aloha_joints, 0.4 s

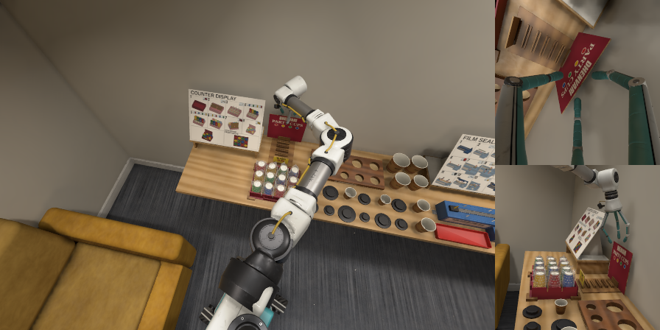R joints 85 100 -100 70 83 -62 44, 268 -939 244, 11 -29 -95, 32 -90 30, 61, tips 0 -37 199, 32 19 199, -32 19 199. Torso joints 515. Base. Head -59 60. Camera 6 -72 1217, 26 -43 -87, -86 -52 0
[1.480, 1.742, -1.748, 1.222, 1.454, -1.088, 0.774, 0.35, 0.000, -0.037, 0.199, 0.032, 0.019, 0.199, -0.032, 0.019, 0.199, 0.515, 0.000, 0.000, 0.000, -1.029, 1.039]

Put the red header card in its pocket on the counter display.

[1.562, 1.756, -1.815, 1.150, 1.464, -1.090, 0.725, 0.35, 0.000, -0.038, 0.199, 0.032, 0.019, 0.199, -0.032, 0.019, 0.199, 0.514, -0.008, 0.010, 0.037, -1.029, 1.039]
